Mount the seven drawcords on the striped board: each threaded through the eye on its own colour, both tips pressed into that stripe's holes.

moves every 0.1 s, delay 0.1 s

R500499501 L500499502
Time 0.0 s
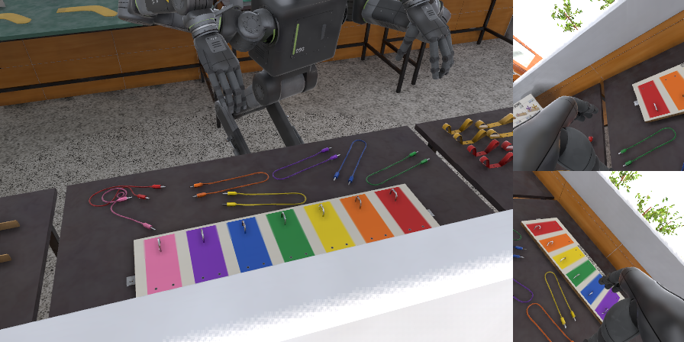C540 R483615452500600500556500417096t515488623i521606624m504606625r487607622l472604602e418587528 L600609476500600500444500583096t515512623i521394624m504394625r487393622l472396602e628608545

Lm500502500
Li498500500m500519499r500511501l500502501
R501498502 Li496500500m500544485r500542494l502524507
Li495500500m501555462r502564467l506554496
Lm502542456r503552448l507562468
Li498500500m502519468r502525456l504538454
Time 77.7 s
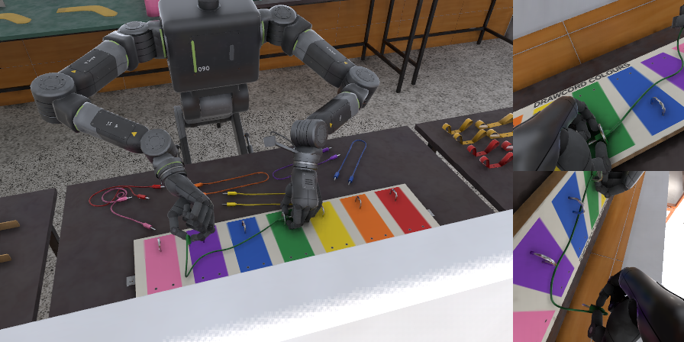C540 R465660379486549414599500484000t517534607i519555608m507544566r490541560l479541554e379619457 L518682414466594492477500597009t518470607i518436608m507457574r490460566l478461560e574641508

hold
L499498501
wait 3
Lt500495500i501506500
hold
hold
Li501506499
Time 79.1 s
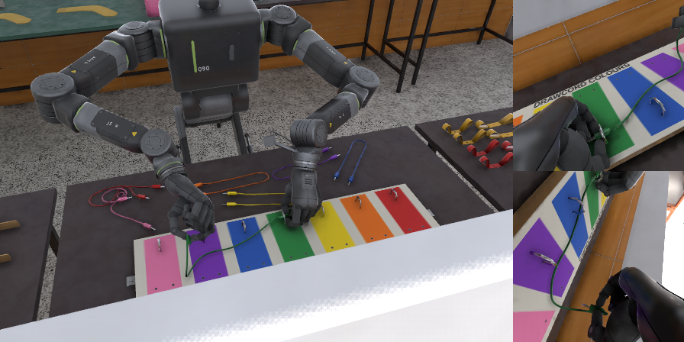C540 R465660379486549414599500484000t517534607i519555608m507544566r490541560l479541554e379619457 L518682414466594492477500597002t517467606i519443608m507457574r490460565l479461559e573641508

Lm500500498l500500498
Lt500499500i500502500r500499498
Lm500500499
hold
Lt500498499i500503499m500500499
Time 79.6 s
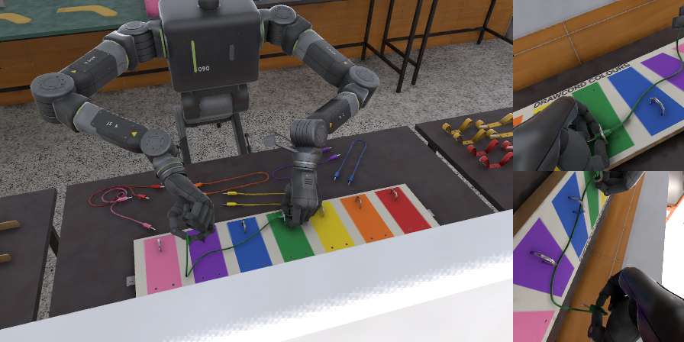C540 R465660379486549414599500484000t517534607i519555608m507544566r490541560l479541554e379619457 L518682414466594492477500597002t517467606i518444608m507457571r490459563l479461557e573641508

Lm500500498r500500499l500499499
Lt501497499r500500498l500499498
Li501504498m500500498
L501498501t500497499
L502497501500500499500m500500498r500499499
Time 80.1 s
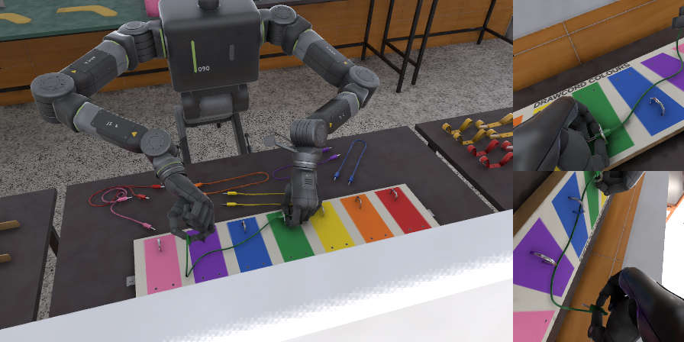C540 R465660379486549414599500484000t517534607i519555608m507544566r490541560l479541554e379619457 L518682414466594492477500597001t518466606i519444608m507457568r490459561l478460555e573641508

L503496502
L505497502
L508498503
L512498501500503500500
L514497497500507500500
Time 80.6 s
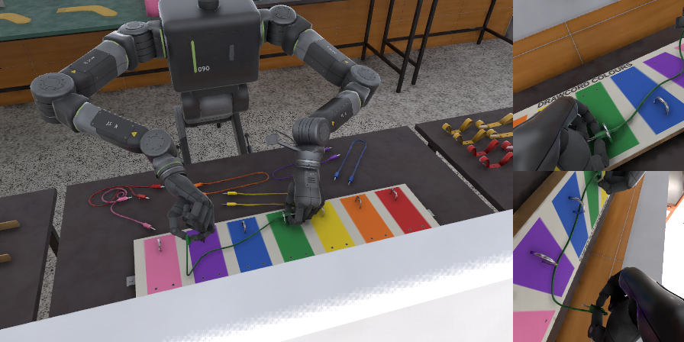C540 R465660379486549414599500484000t517534607i519555608m507544566r490541560l479541554e379619457 L520681414467594492477500597000t517466606i519445608m507457567r490458560l478460555e574640508

L515496489500511500500
L514496483500513500500
L514496480500511500500
L514497480500507500500m500499500r500500499l500500499e489493488
L514499483500499500500t501496498i501504498m500499499r500500498l500499498
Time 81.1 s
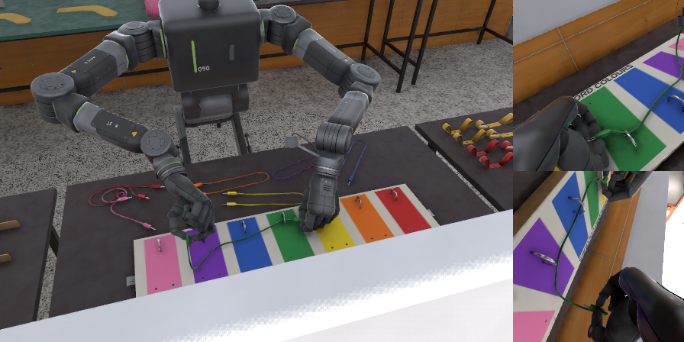C540 R465660379486549414599500484000t517534607i519555608m507544566r490541560l479541554e379619457 L528680407466594499494499600000t517466606i519445608m507457567r490458560l478460555e573638506

L514501486499493500500t501495498i501505497m500499498
L512504491499493500500t501496498m500500497r499499498l500499498
L510506495500495500500t500498499i500503499m500500499r500499499
L505505499t500499500i500501500m500500501r500500501l500501500
Lt500501500i500499500m500500502l500501501
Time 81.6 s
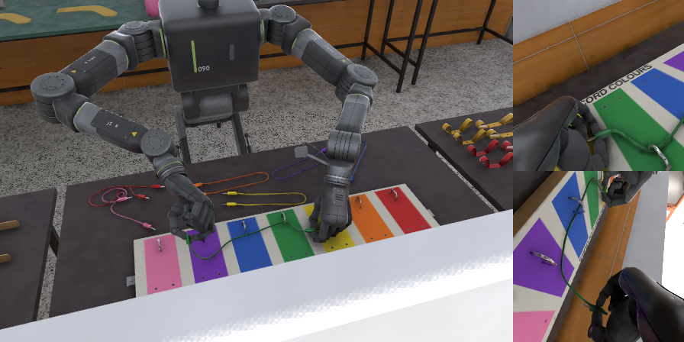C540 R465660379486549414599500484000t517534607i519555608m507544566r490541560l479541554e379619457 L534682402466594496487499599001t518466606i519445608m507456564r490458558l478459552e571637503

L500499501t500502500i500499500
Lt500503500i500498500
Li500497500
Lt500506501i499492500m500500501r500501501l501500501
Lt500506502i499491500m500501504r500500502
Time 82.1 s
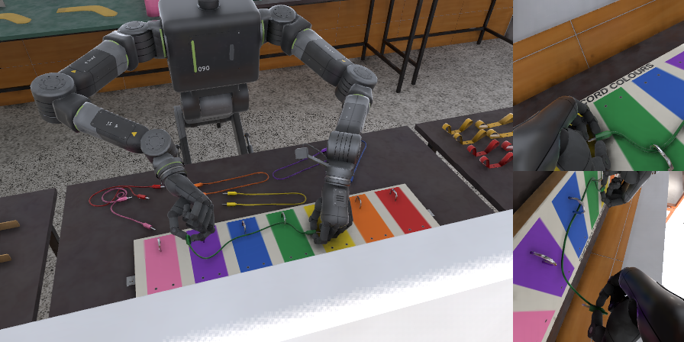C540 R465660379486549414599500484000t517534607i519555608m507544566r490541560l479541554e379619457 L534682402466594496487499599005t518469606i519442608m507456566r490458559l478460553e571637503

Lt500506501i499493500m500500505r500500502l500500502
Lt499504500i499498500m499500506r500500502
Lr500500502l500500502
Li500501500r500500502
Lt500499500i500501500m500500502r500501504l501501504
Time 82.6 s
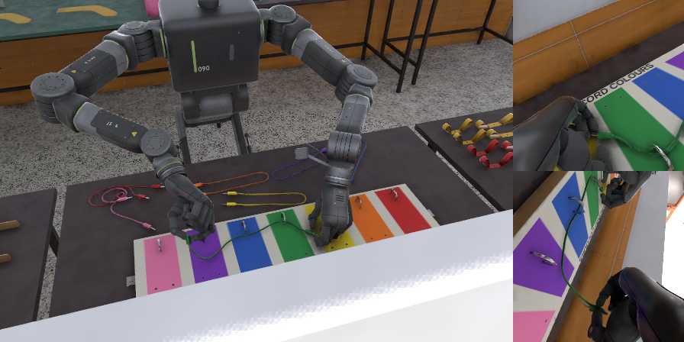C540 R465660379486549414599500484000t517534607i519555608m507544566r490541560l479541554e379619457 L534682401466594496487499599015t517475606i517434608m506456573r490459562l478460556e570637503

Li500501499m500500501
Lt500497499i500504499m500500499r500501501l501501501
Lt500497499m500500497r500500497l500500498
Lt500497499m500500497
Lt500496499i500502499m500500497r500500497l501500497
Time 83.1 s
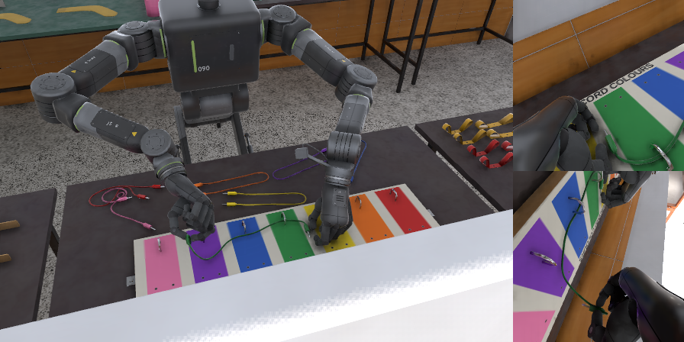C540 R465660379486549414599500484000t517534607i519555608m507544566r490541560l479541554e379619457 L534682402466594496487499599010t517472606i518438607m506456571r490460563l478461557e570637503

Lt500498500i500500499m500500497r500500497l501499498
L500494501t500500501i499497501m500501503r500500502l500501502
L500492501r499499504l500500504
L500493501
Lm500499502r500500502l500500502
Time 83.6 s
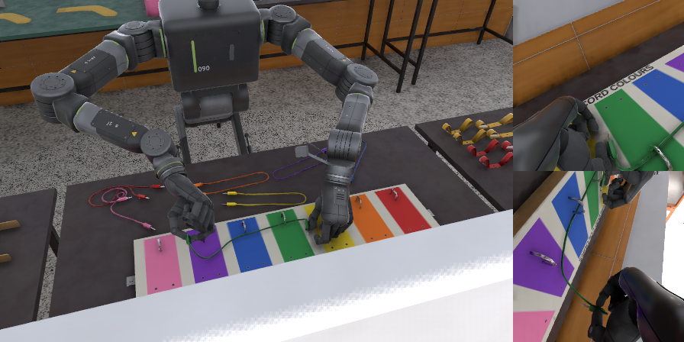C540 R465660379486549414599500484000t517534607i519555608m507544566r490541560l479541554e379619457 L534681402466594496487500599009t517470606i517435608m506457573r490459565l479461559e571637503

Lr500501501
hold
hold
hold
hold
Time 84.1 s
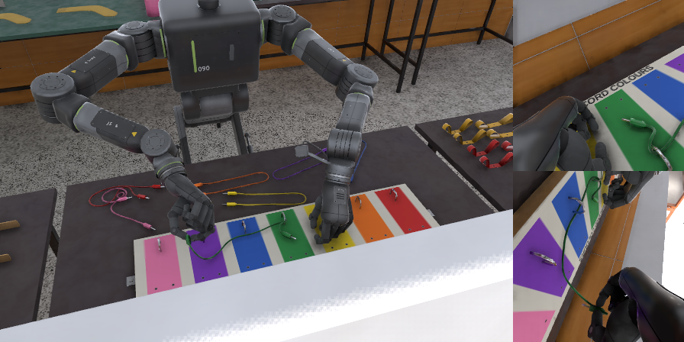C540 R465660379486549414599500484000t517534607i519555608m507544566r490541560l479541554e379619457 L534681402466594496487499599010t517471606i517435608m506457574r490460566l478461560e571637503

hold
hold
hold
hold
hold
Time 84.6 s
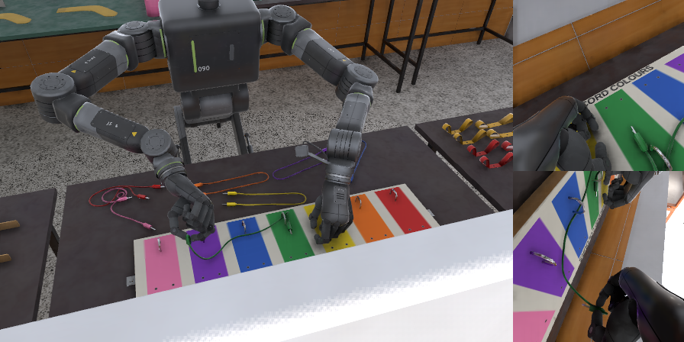C540 R465660379486549414599500484000t517534607i519555608m507544566r490541560l479541554e379619457 L534681402466594496487499599010t517471606i517435608m506457574r490460566l478461560e571637503

hold
hold
hold
hold
hold
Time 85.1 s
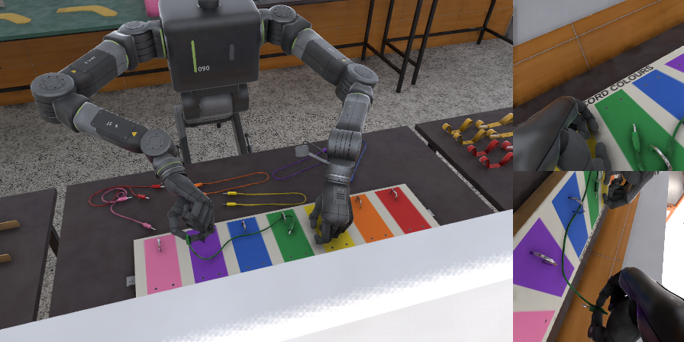C540 R465660379486549414599500484000t517534607i519555608m507544566r490541560l479541554e379619457 L534681402466594496487499599010t517471606i517435608m506457574r490460566l478461560e571637503

hold
hold
hold
hold
hold
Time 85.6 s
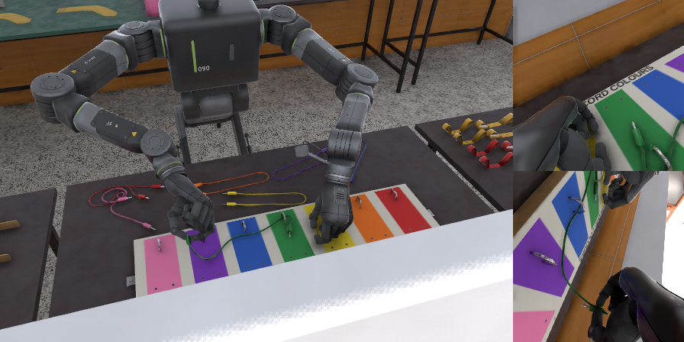C540 R465660379486549414599500484000t517534607i519555608m507544566r490541560l479541554e379619457 L534681402466594496487499599010t517471606i517435608m506457574r490460566l478461560e571637503

hold
hold
hold
hold
hold
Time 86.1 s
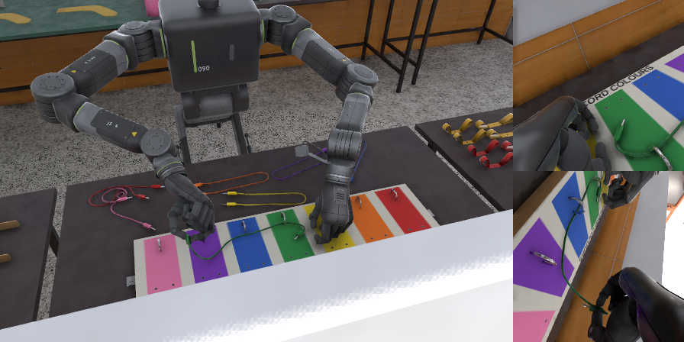C540 R465660379486549414599500484000t517534607i519555608m507544566r490541560l479541554e379619457 L534681402466594496487499599010t517471606i517435608m506457574r490460566l478461560e571637503

hold
hold
hold
hold
hold
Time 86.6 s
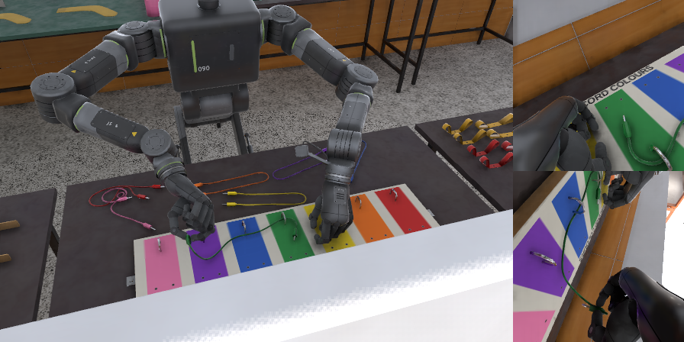C540 R465660379486549414599500484000t517534607i519555608m507544566r490541560l479541554e379619457 L534681402466594496487499599010t517471606i517435608m506457574r490460566l478461560e571637503

hold
hold
hold
hold
hold
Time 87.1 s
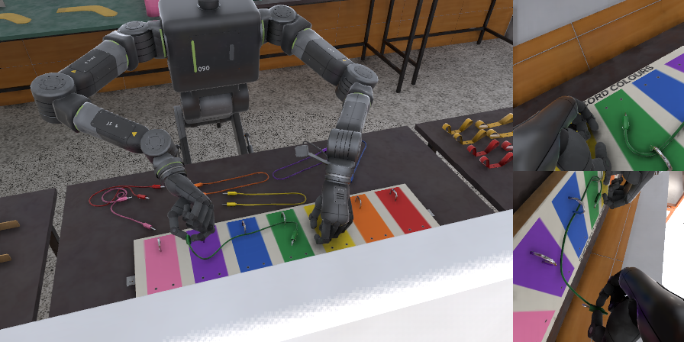C540 R465660379486549414599500484000t517534607i519555608m507544566r490541560l479541554e379619457 L534681402466594496487499599010t517471606i517435608m506457574r490460566l478461560e571637503

hold
hold
hold
hold
hold
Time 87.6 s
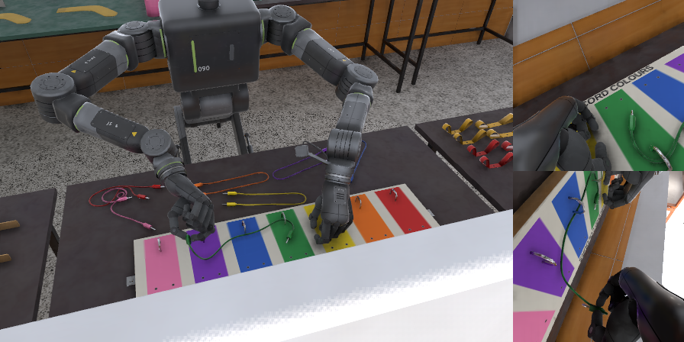C540 R465660379486549414599500484000t517534607i519555608m507544566r490541560l479541554e379619457 L534681402466594496487499599010t517471606i517435608m506457574r490460566l478461560e571637503

hold
hold
hold
hold
hold
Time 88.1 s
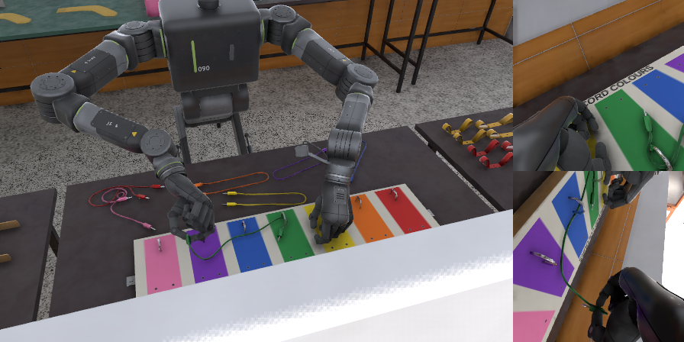C540 R465660379486549414599500484000t517534607i519555608m507544566r490541560l479541554e379619457 L534681402466594496487499599010t517471606i517435608m506457574r490460566l478461560e571637503

hold
hold
hold
hold
hold
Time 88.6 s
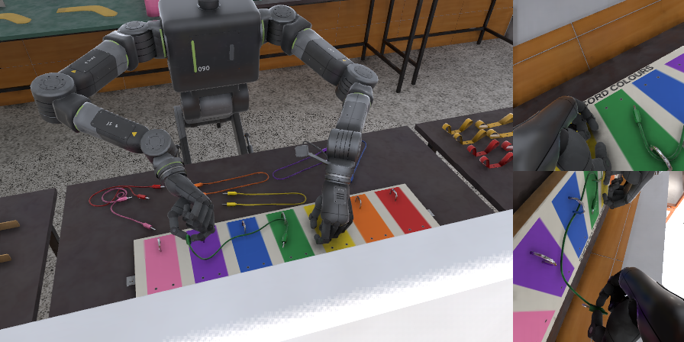C540 R465660379486549414599500484000t517534607i519555608m507544566r490541560l479541554e379619457 L534681402466594496487499599010t517471606i517435608m506457574r490460566l478461560e571637503

hold
hold
hold
hold
hold
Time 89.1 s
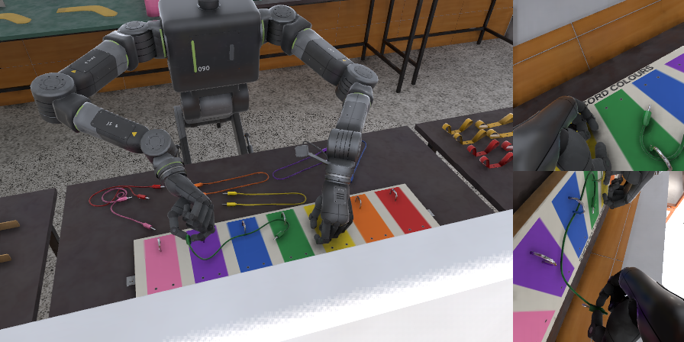C540 R465660379486549414599500484000t517534607i519555608m507544566r490541560l479541554e379619457 L534681402466594496487499599010t517471606i517435608m506457574r490460566l478461560e571637503

hold
hold
hold
hold
hold
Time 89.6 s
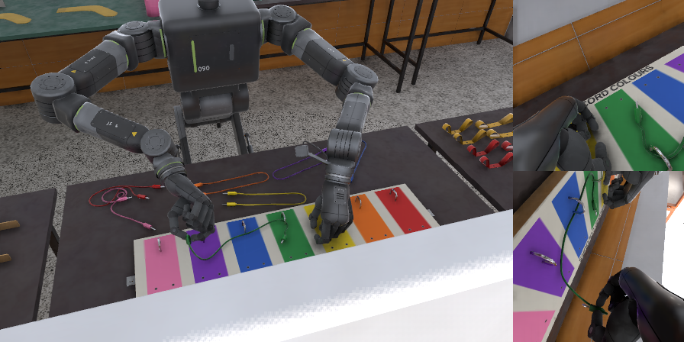C540 R465660379486549414599500484000t517534607i519555608m507544566r490541560l479541554e379619457 L534681402466594496487499599010t517471606i517435608m506457574r490460566l478461560e571637503

hold
hold
hold
hold
hold
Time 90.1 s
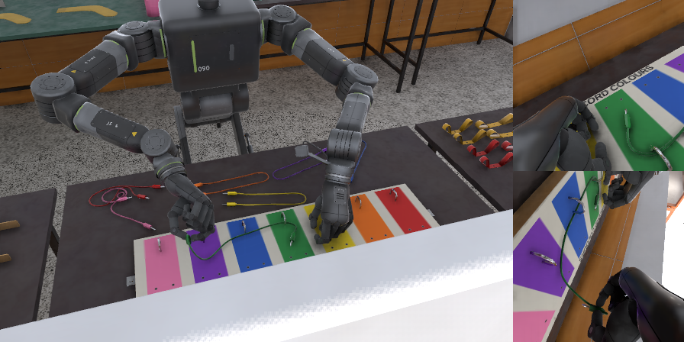C540 R465660379486549414599500484000t517534607i519555608m507544566r490541560l479541554e379619457 L534681402466594496487499599010t517471606i517435608m506457574r490460566l478461560e571637503

L500487501
L500478501t500497500i500503500
L500480501t500495500i501505500
Li501505500
L500498501i501506500
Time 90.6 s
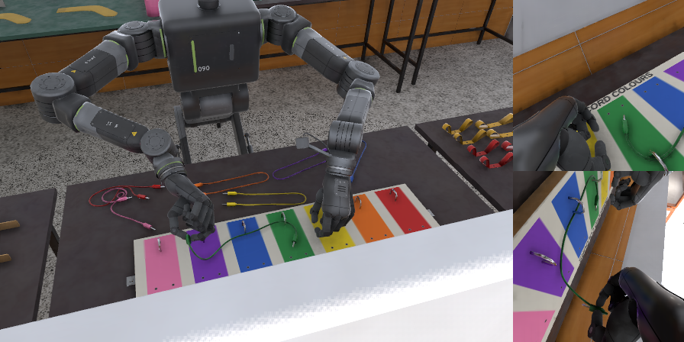C540 R465660379486549414599500484000t517534607i519555608m507544566r490541560l479541554e379619457 L534675402466594496487500599005t517467606i518438608m506457574r490460566l478461560e571634503

Li500505500
Lt500499500i500505500
Lt500498500i500506499
Lt500497500i501506499
Lt500497500
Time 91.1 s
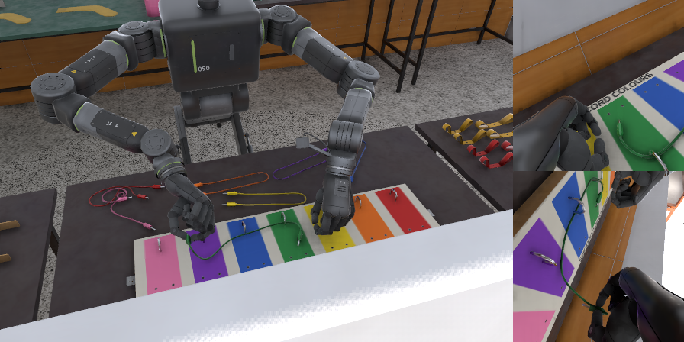C540 R465660379486549414599500484000t517534607i519555608m507544566r490541560l479541554e379619457 L534675402466594496487499599000t517464606i519447608m506457574r490460566l478461560e571634503

Lt500497500
Lt500497500i500501500
Lt500496500
Lt500495500
Lt500499499i500502499
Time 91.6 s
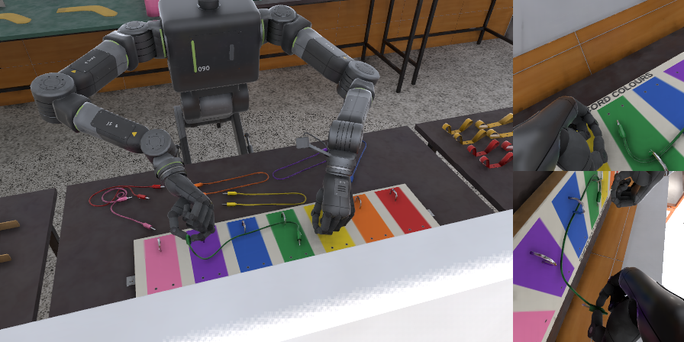C540 R465660379486549414599500484000t517534607i519555608m507544566r490541560l479541554e379619457 L534675402466594496487499599000t517460607i519448608m506457574r490460566l478461560e571634503

Lt501498498i501503498m500500498r500500498l501500498
Lm500500497r500500497l501500497
Lm500500497
Lt500498499i500503499m500500497r500500497l500499498
Lm500500497r500499498l500499498
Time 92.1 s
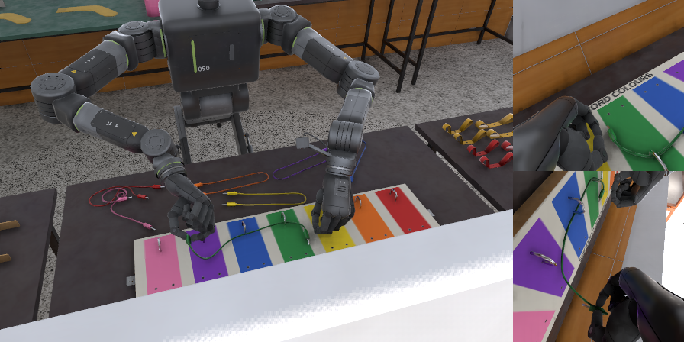C540 R465660379486549414599500484000t517534607i519555608m507544566r490541560l479541554e379619457 L534675402466594496487499599000t518460606i520449608m506456571r490460563l479461557e571634503

Lr500499498
hold
Lm500500499
Li500502499
L499498501
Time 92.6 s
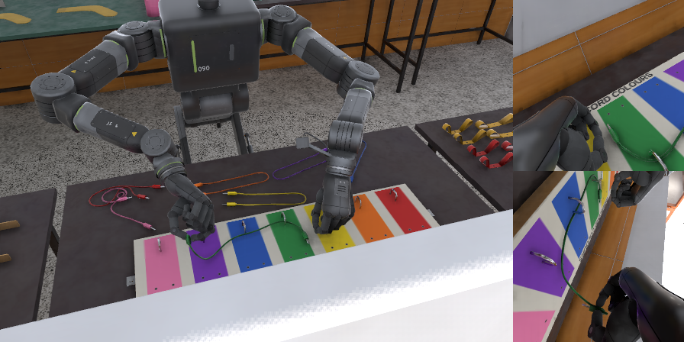C540 R465660379486549414599500484000t517534607i519555608m507544566r490541560l479541554e379619457 L534675402466594496487499599000t517460606i519449608m506456568r490459561l479460555e571634503

L496498504499500504500t500498499
L490497507498500509500i500501499
L486502512498500512500
L481506514498500512500i501501499
L481512514499500509500t501499499
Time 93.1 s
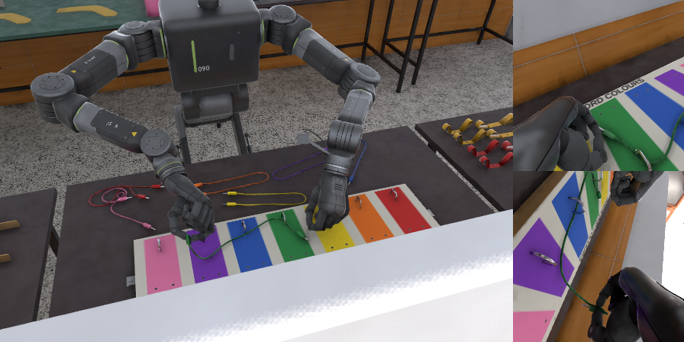C540 R465660379486549414599500484000t517534607i519555608m507544566r490541560l479541554e379619457 L529675404455589494487500599000t517460606i519449608m506456568r490459561l479460555e573637506

L482516512
L489513508
L495506504
Lt500496498i500504498
Lt501494496i501506496m500500498r500499498l500499498
